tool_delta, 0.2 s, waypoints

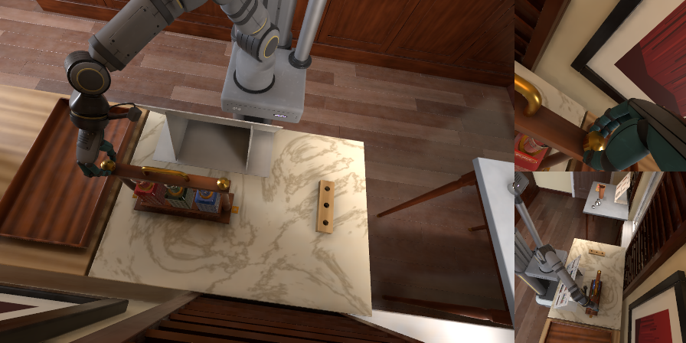R -310 548 234, 0 100 1, -41 2 -91, 20, tips 11 22 104, 21 54 106, 5 56 105. Base. Camera 802, 7 92 39, 100 -8 0

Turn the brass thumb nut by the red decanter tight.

R500499500499501572485t504514496i498492498m500493498 B500500500
